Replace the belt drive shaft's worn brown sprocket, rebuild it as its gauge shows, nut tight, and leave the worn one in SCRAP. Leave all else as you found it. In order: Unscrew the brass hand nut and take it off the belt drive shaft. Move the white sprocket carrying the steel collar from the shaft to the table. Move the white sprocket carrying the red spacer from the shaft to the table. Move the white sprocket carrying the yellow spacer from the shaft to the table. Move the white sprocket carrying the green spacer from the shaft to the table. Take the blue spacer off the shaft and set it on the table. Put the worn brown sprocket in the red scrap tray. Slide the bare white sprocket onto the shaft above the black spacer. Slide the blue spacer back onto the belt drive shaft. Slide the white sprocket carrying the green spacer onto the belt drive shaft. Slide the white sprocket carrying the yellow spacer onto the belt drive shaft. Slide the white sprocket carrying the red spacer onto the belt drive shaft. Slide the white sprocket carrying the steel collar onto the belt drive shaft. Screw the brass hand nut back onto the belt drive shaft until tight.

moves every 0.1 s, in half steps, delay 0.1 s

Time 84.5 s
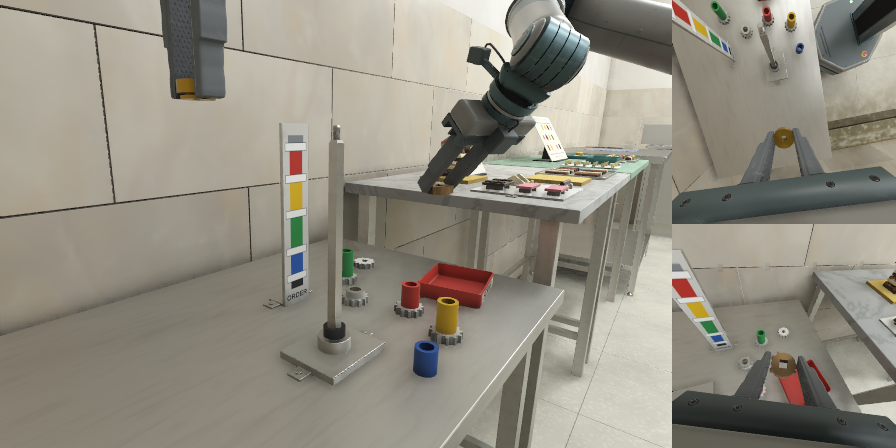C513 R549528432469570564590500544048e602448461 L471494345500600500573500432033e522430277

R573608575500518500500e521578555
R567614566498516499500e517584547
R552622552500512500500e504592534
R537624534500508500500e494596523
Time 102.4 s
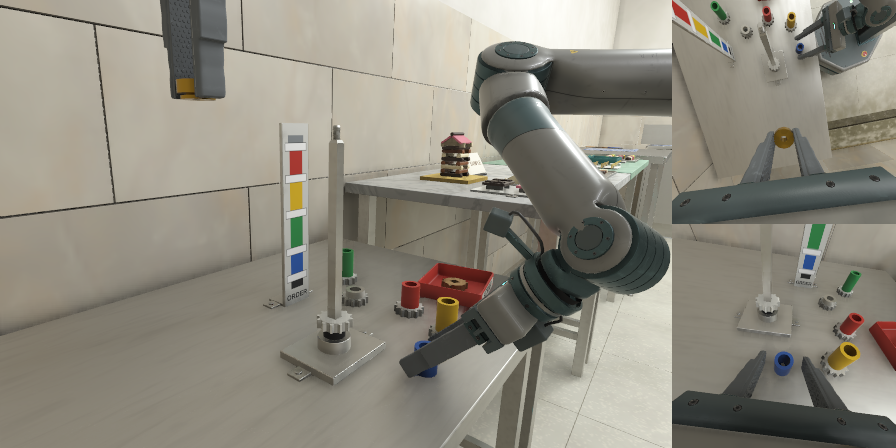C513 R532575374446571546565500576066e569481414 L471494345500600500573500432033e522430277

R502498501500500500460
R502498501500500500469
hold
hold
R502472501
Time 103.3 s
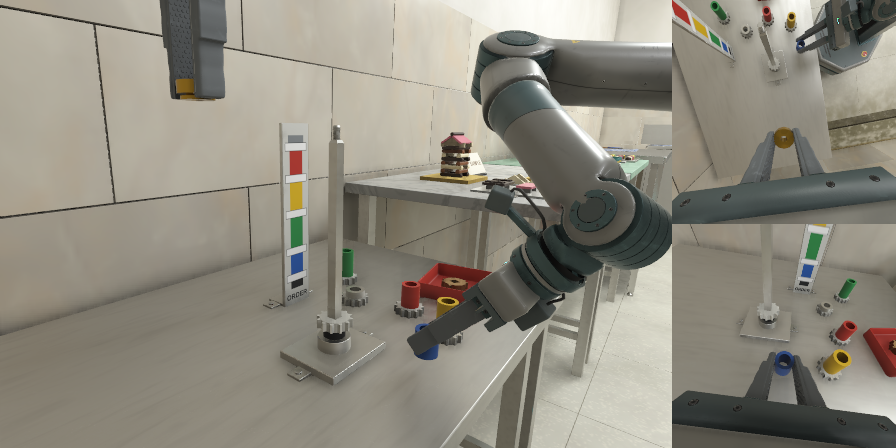C513 R532566375447571546565500576031e570477416 L471494345500600500573500432033e522430277

R493346503e525392524
R492342504e531392523
R491340503e534398525
R489340505e538398523
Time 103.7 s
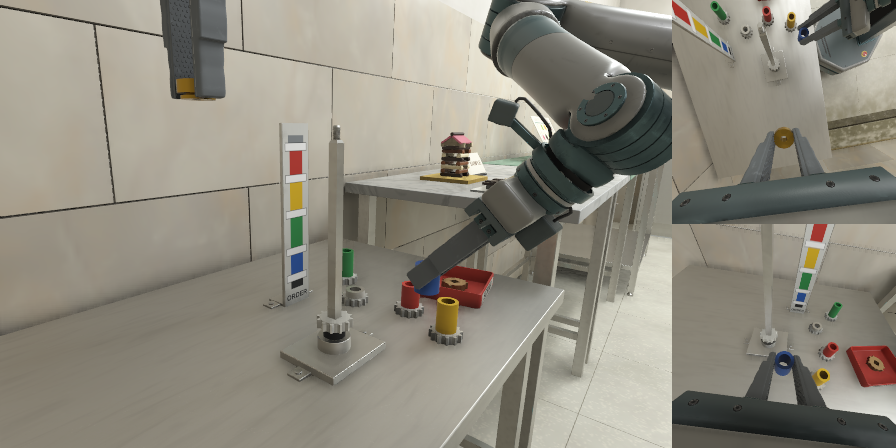C513 R530543375447571546565500576031e573461419 L471494345500600500573500432033e522430277

R489340505e542402521
R491340506e544406517
R489342505e545410516
R486342507e546416514
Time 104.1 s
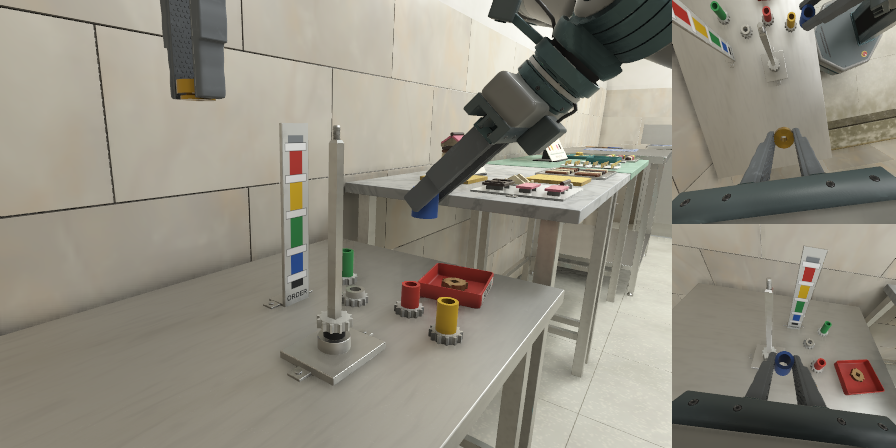C513 R528519376447571546565500576031e580445422 L471494345500600500573500432033e522430277

R476348511
R453368517
R426396525
R398436533
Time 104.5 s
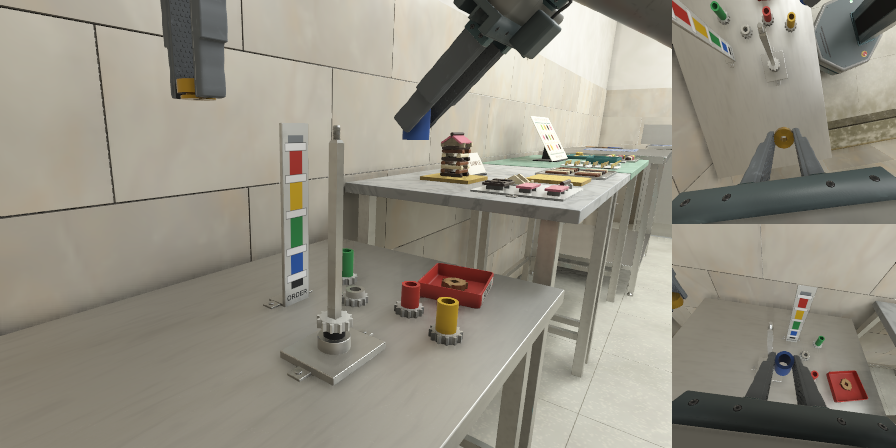C513 R522495378447571546566500576031e587431424 L471494345500600500573500432033e522430277

R382470539
R391492538
R411502532
R445502521
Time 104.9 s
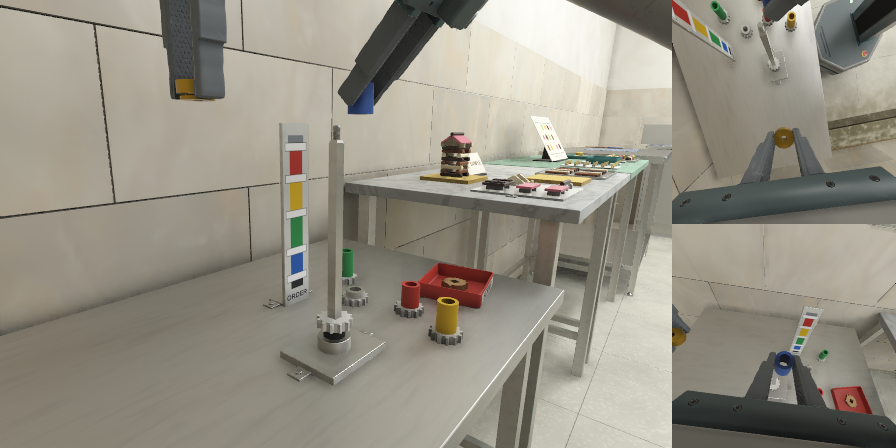C513 R506491383447571546566499575031e586433424 L471494345500600500573500432033e522430277

R472502513
hold
hold
hold
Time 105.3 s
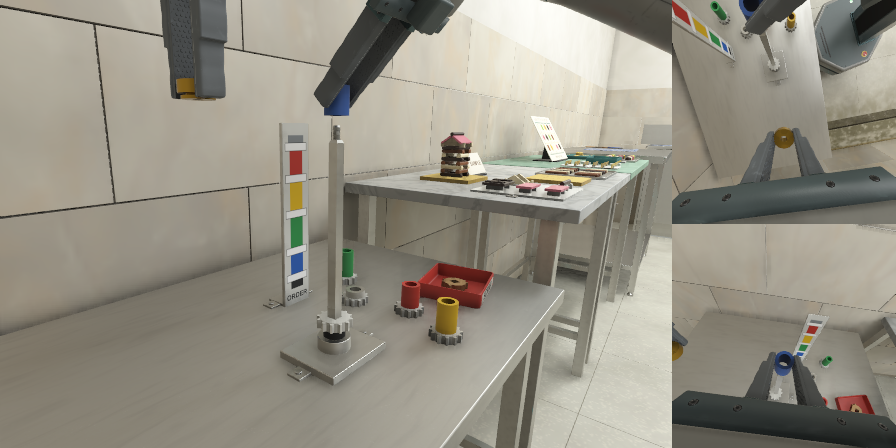C513 R501492385446571546565500576031e584436424 L471494345500600500573500432033e522430277

hold
R504506498
R506516499
R506532499
R506544499
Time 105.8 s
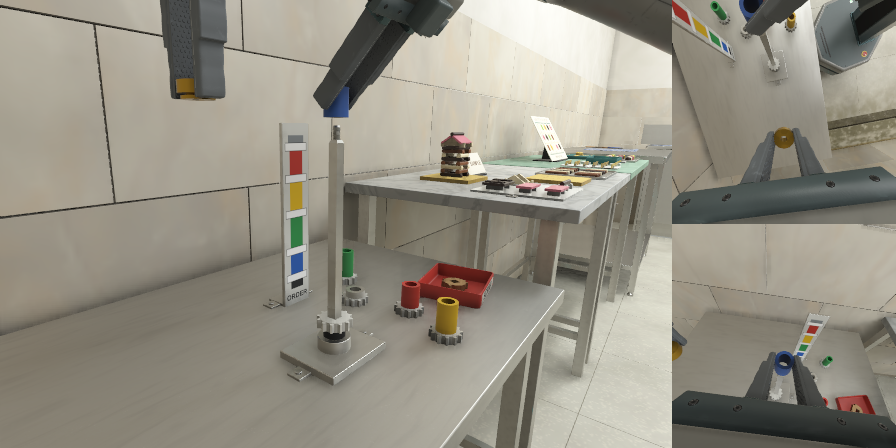C513 R501493385446571546565500576031e584437424 L471494345500600500573500432033e522430277

R503554499
R503562499
R503576499e481540499
R504594501e478548500
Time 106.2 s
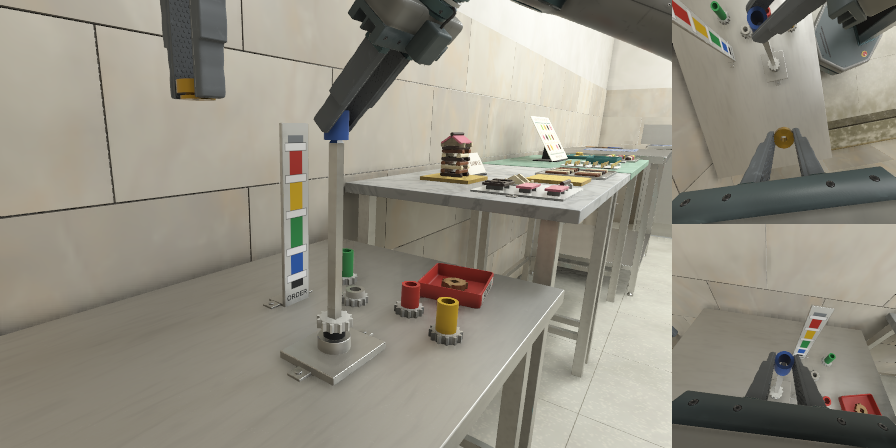C513 R501500385446570547565500576031e582440424 L471494345500600500573500432033e522430277

R503614499
R504630501
R503640499
R504644501
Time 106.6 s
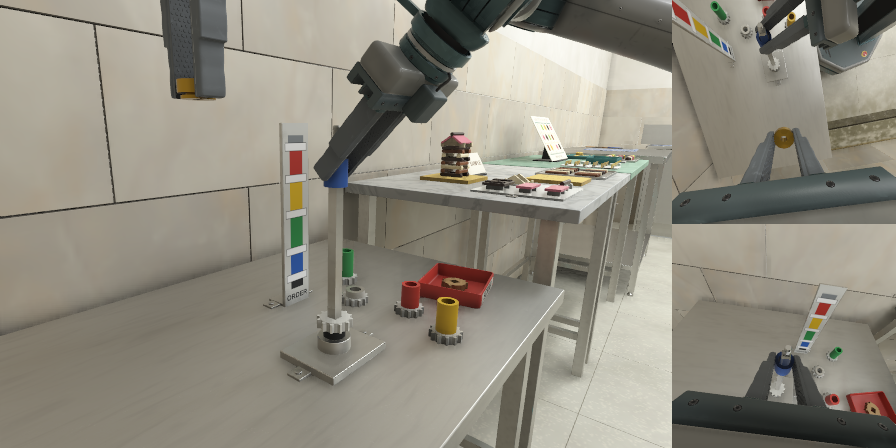C513 R501517385447570547566500576031e579448424 L471494345500600500573500432033e522430277

R504646501
R504644501e475590491
R504640498
R504628498
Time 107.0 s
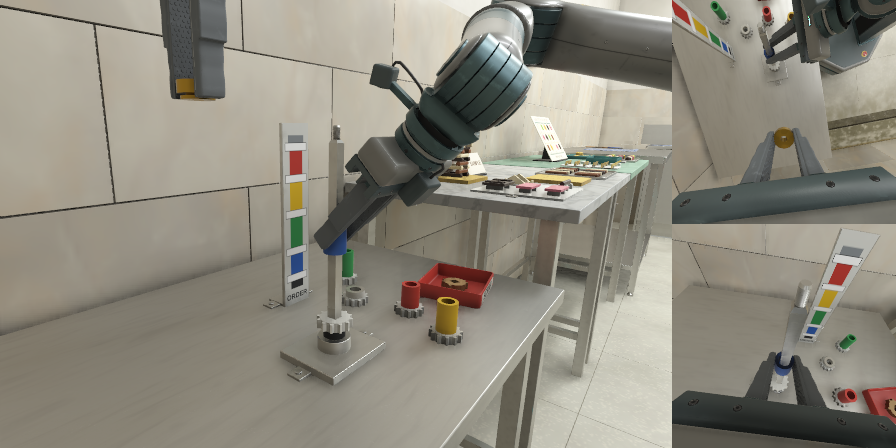C513 R501539385447571547566500576031e574462424 L471494345500600500573500432033e522430277

R506606499
R504578501
R504546501
hold
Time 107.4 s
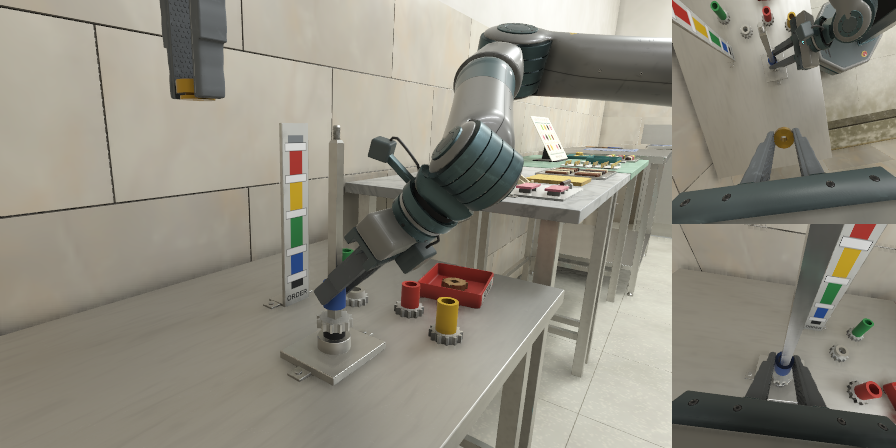C513 R501558384447571547566500576031e572474422 L471494345500600500573500432033e522430277

R503508499
hold
hold
R502500501498500499535
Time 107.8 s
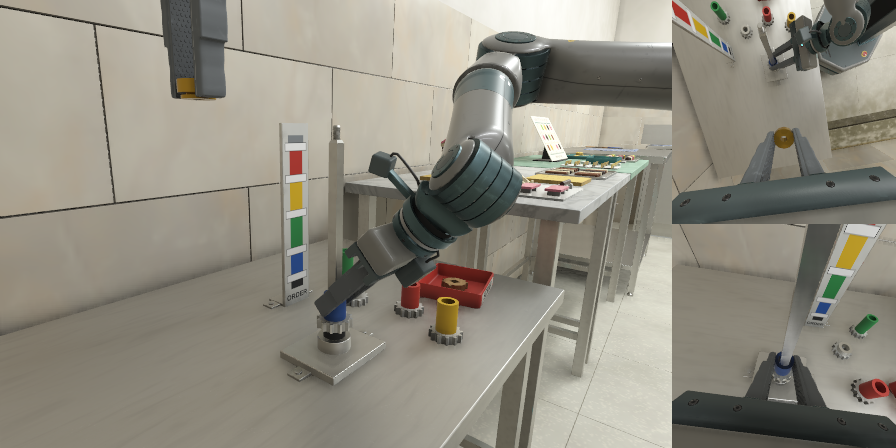C513 R501560384446570547565500576031e571476422 L471494345500600500573500432033e522430277

hold
hold
hold
R507496497
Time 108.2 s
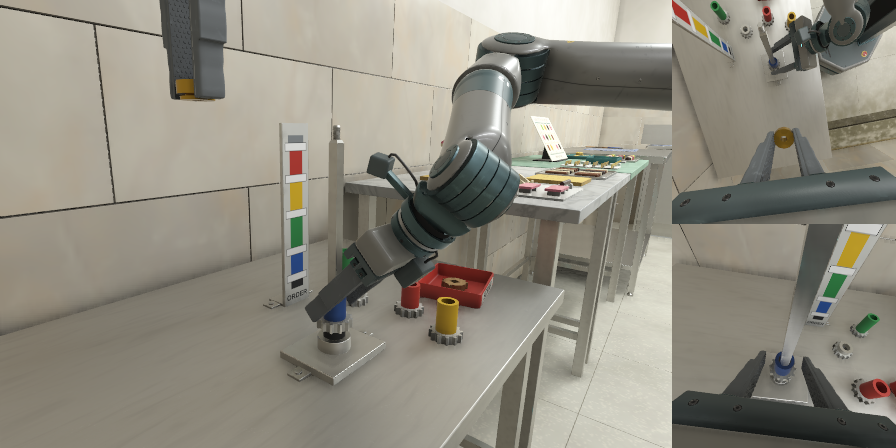C513 R501561384447571546565500576066e572476422 L471494345500600500573500432033e522430277

R520492484
R540490469
R564484451e493490474
R580480445e494484472
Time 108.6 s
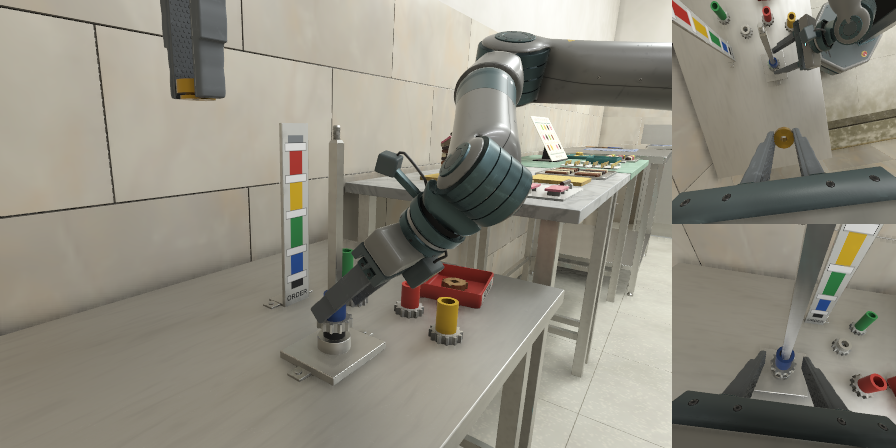C513 R504560382447571546565500576066e571476421 L471494345500600500573500432033e522430277

R580478460
R571480487
R552484534
R534486575
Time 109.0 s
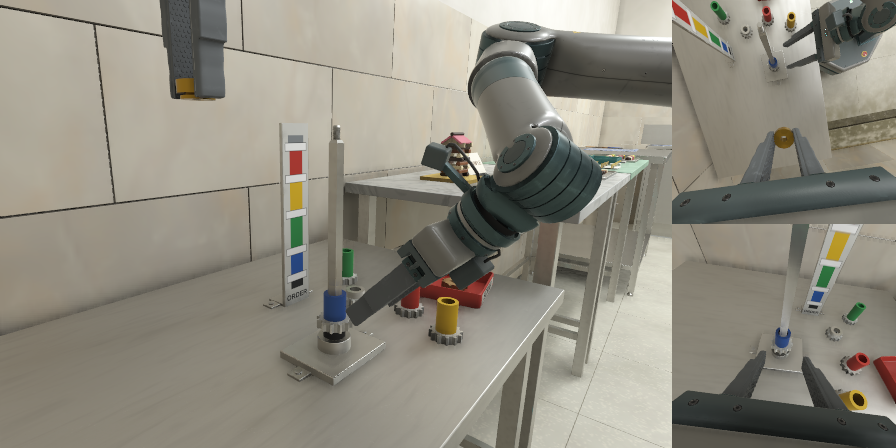C513 R515557376446571546565500576066e571473419 L471494345500600500573500432033e522430277

R518488610
R507488630e544478607
R495488641e553474612
R487486645
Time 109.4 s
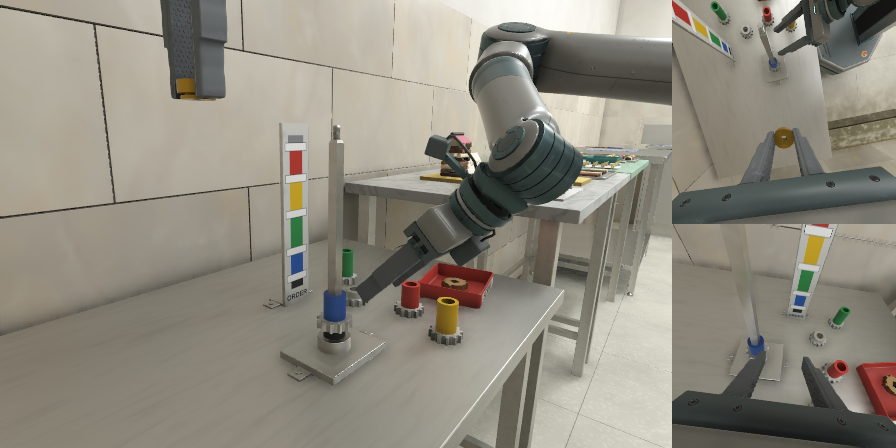C513 R518556392447571546565500576066e576470431 L471494346500600500573500432033e522430277

R483486645
R480486645
R477486646e563490590
R473486645e563490583
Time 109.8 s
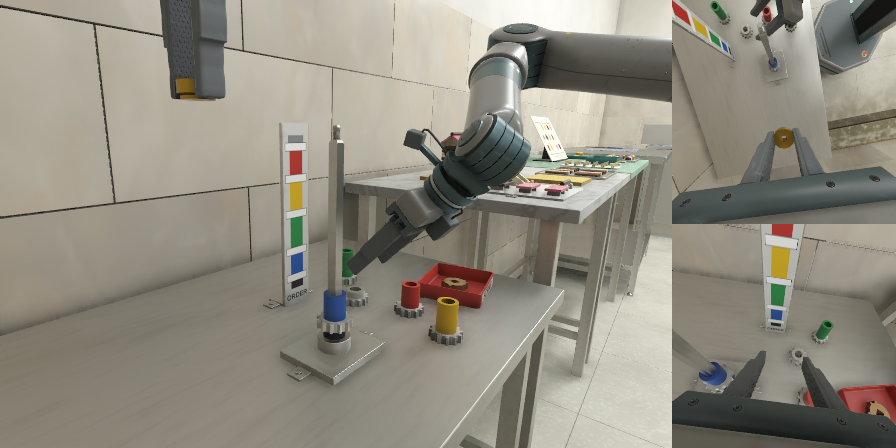C513 R515554414447571546565500576066e585467448 L471494345500600500573500432033e522430277

R471486644e561490574
R471486644e560494569
R473490641e559502566
R475498635e552508556
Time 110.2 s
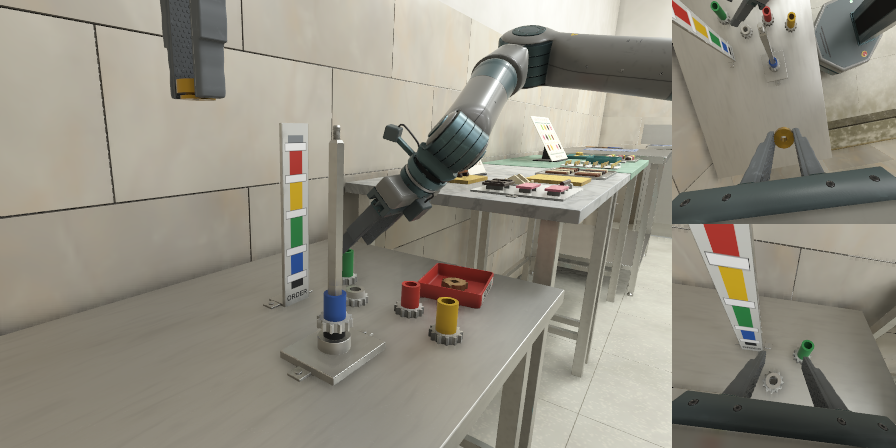C513 R510552436447571546566500576066e595465461 L471494345500600500573500432033e522430277

R481508612
R487514588
R495514554
hold
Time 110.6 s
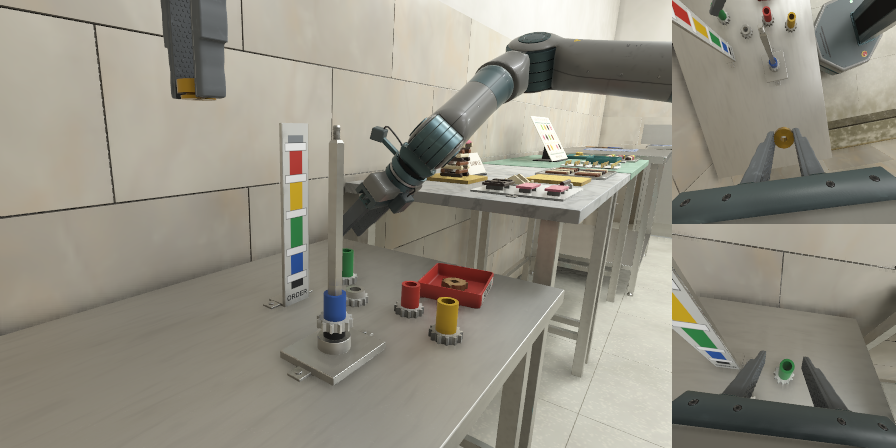C513 R507553454447571546565500576066e602466468 L471494346500600500573500432033e522430277

hold
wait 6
R501498498
hold
hold
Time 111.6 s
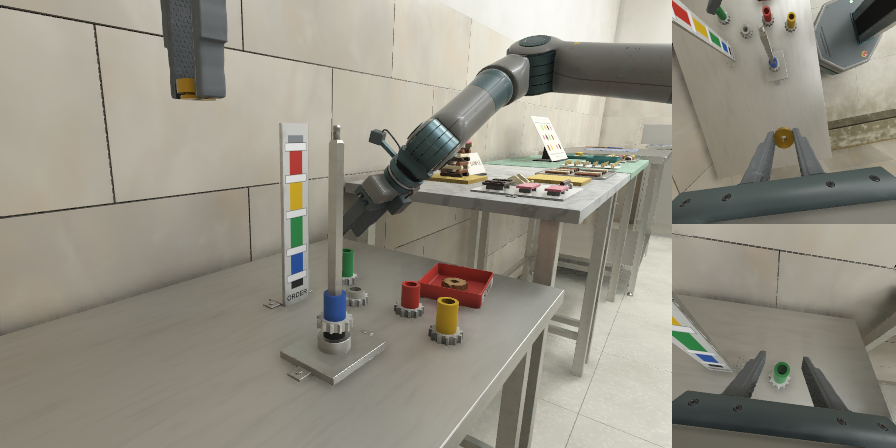C513 R507554456447571546565500576066e604467470 L471494346500600500573500432033e522430277

R501498498
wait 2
R502522501
R502550501
R502584501e479558491
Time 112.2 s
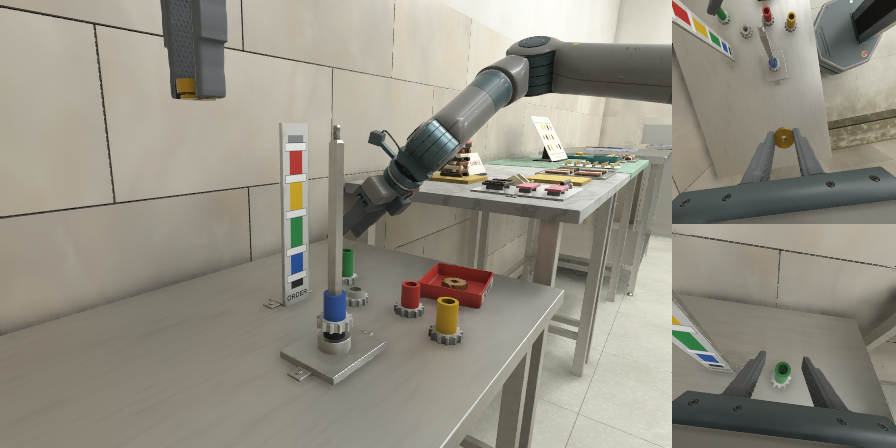C513 R506556456447571546565500576066e603468470 L471494345500600500573500432033e522430277

R503604499e479572491
R503600499e477574487
R503584499e483562489
R503554499 Le497504508
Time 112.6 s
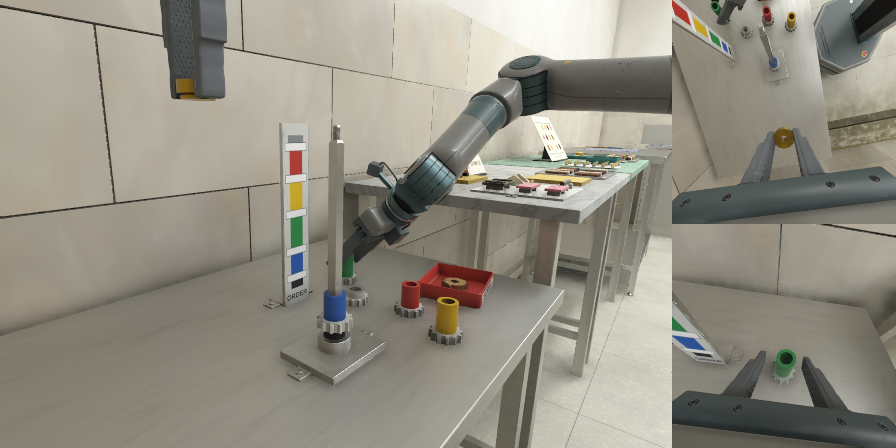C513 R506572456447571546566500576066e600479468 L471494346500600500573500432033e522430277

hold
hold
R503502499502500501460
R503500499500500500460
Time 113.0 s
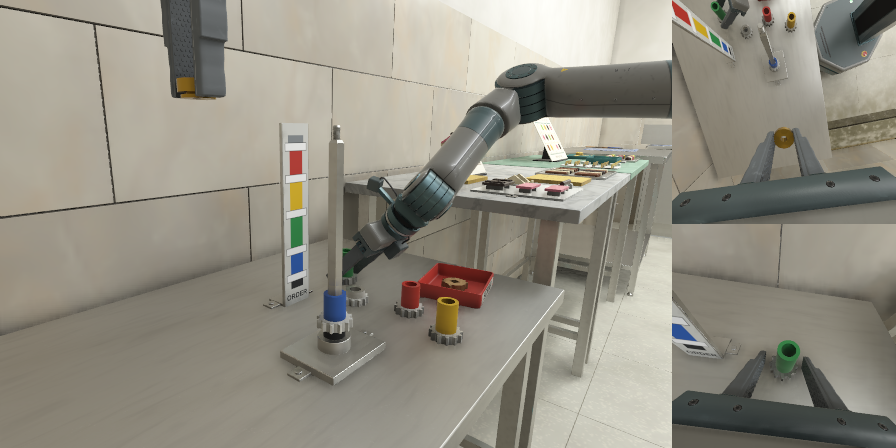C513 R506576456447571546565500576065e599481468 L471494345500600500573500432033e522430277

R503498499500500500460
R503498499500500500490
R503498499500500500490
R502498501500500500490
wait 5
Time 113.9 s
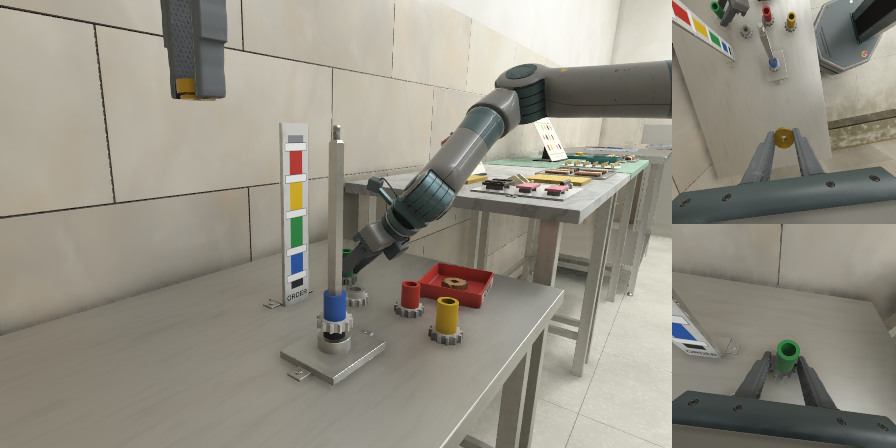C513 R506576456447571546565500576048e599481468 L471494345500600500573500432033e522430277

hold
R503498502
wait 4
R503476499
R504450498
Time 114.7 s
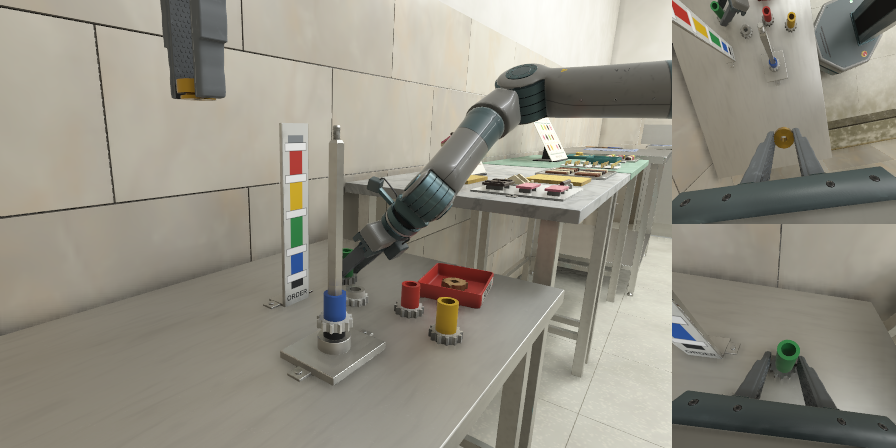C513 R506576456447571546565500576048e599481468 L471494346500600500573500432033e522430277

R504416491
R507396483
R511386466e506426494
R514386454e504428491
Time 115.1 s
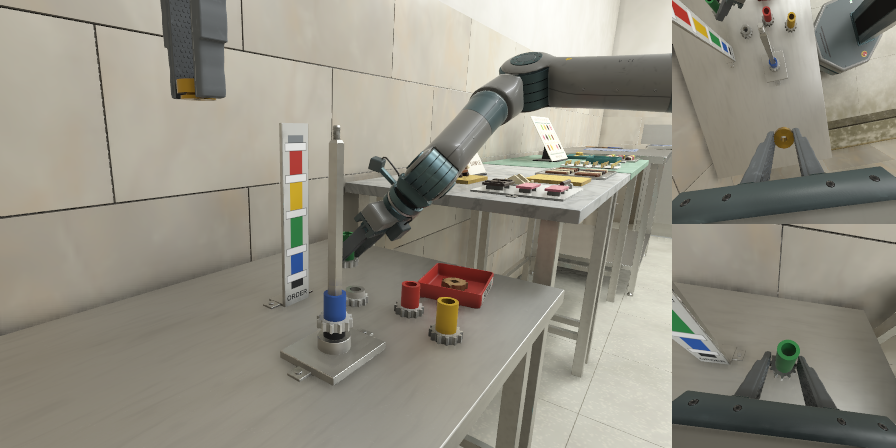C513 R507564454447571546565500576048e601475469 L471494346500600500573500432033e522430277

R518392440e498428482
R521396432e496432478
R522400428e491432470
R521400425e491434467
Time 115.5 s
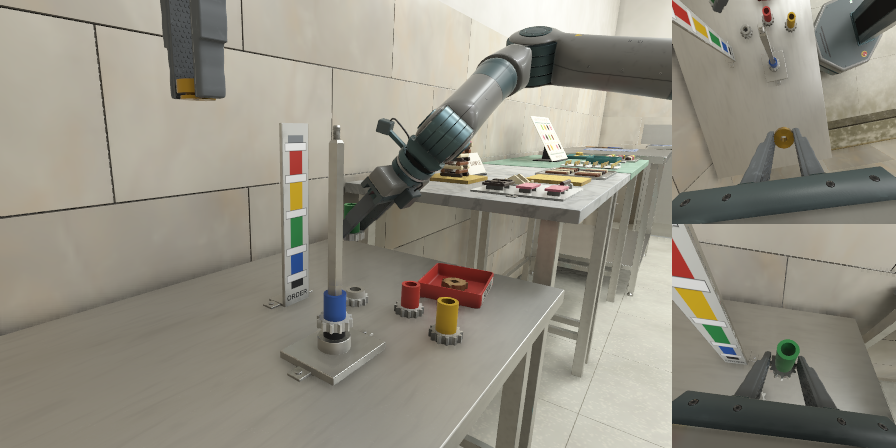C513 R509548446447571546565500576048e601464467 L471494345500600500573500432033e522430277

R523400426e490434464
R524402425500502500500e491436463
R524402425e492436461
R524402425e493436460
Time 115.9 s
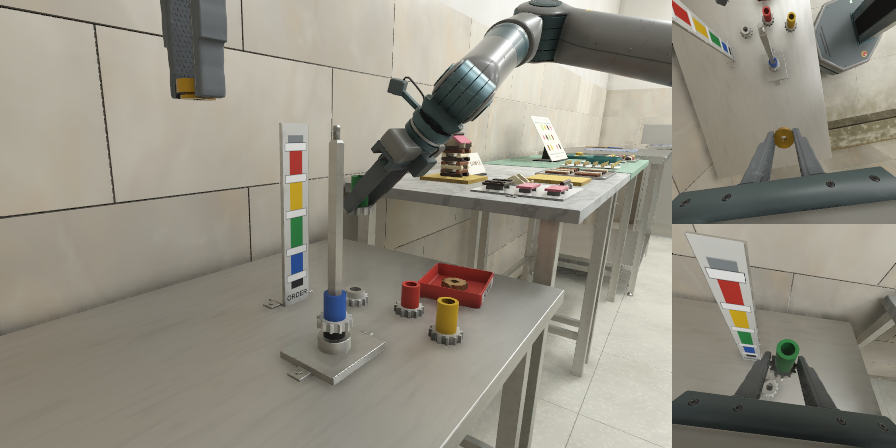C513 R512533434447571546566500575048e600453462 L471494345500600500573500432033e522430277

R523400426e494436458
R524400425e496436456
R524402425e498438453
R524402425e499438451
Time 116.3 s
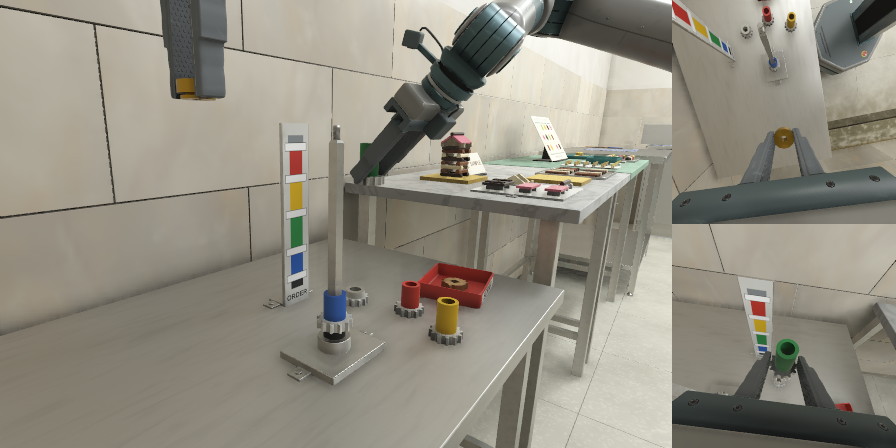C513 R516516421447571547566500575048e600440454 L471494345500600500573500432033e522430277

R523400426e500440450
R521402425e499442447
R512406421e494446441
R499414415e486454431
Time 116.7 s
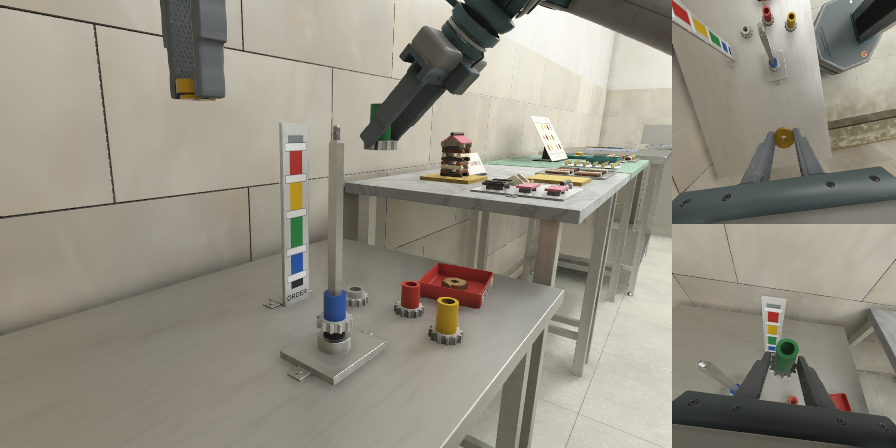C513 R518503411447571547566500575048e600432448 L471494345500600500573500432033e522430277

R475432411
R453454408
R432476411
R420492418
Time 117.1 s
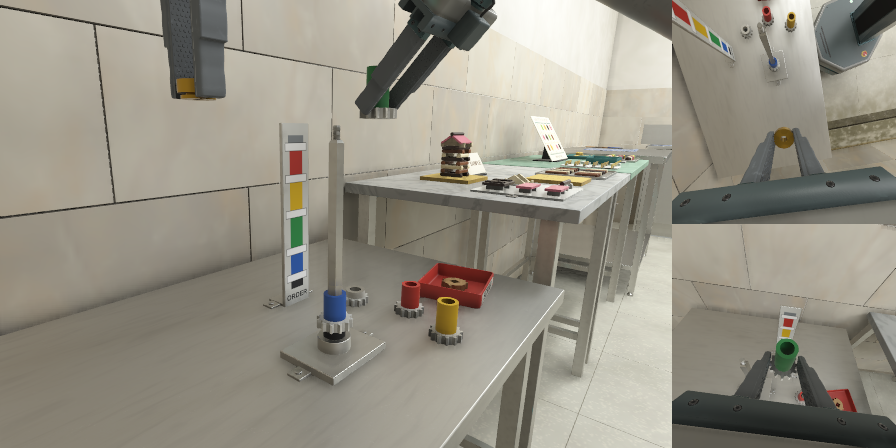C513 R514493397448571547566499575048e597426436 L471494345500600500573500432033e522430277

R426500431
R438502445
R461502464
hold
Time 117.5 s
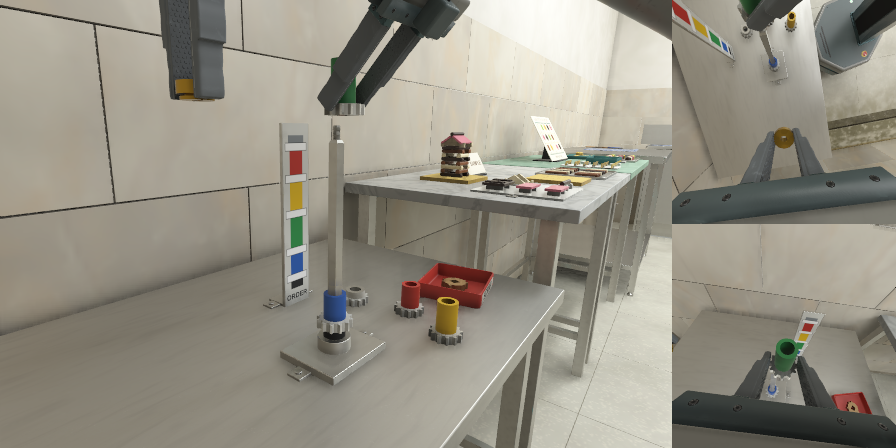C513 R502493386448571547566499575048e588429423 L471494345500600500573500432033e522430277

hold
hold
hold
hold
R504504501500502500500
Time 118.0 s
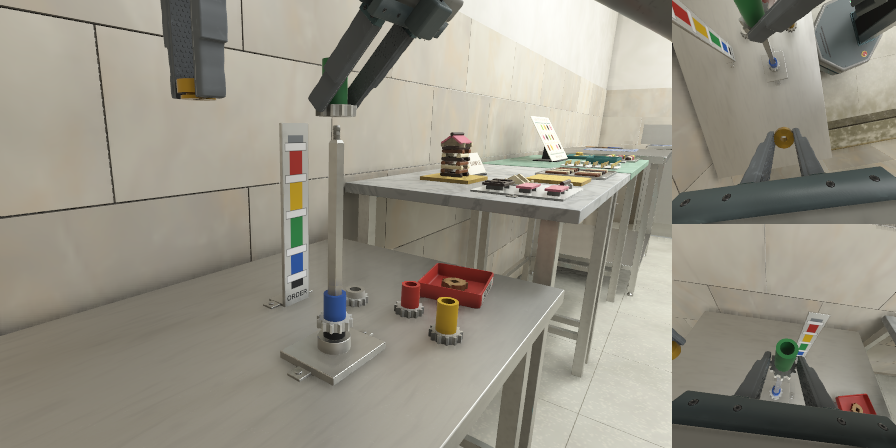C513 R500493385447571547566500575048e587430420 L471494346500600500573500432033e522430277

R504514501
R504530501499504502500
R504544501
R504554501e485524497
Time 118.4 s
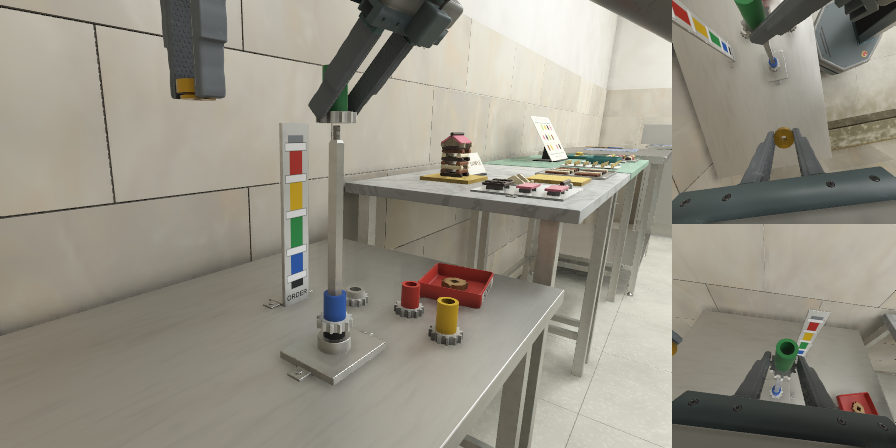C513 R501496385448571547567500574048e586431420 L471494345500600500573500432033e522430277

R504562501500500500500
R503578502
R502596501
R502620501
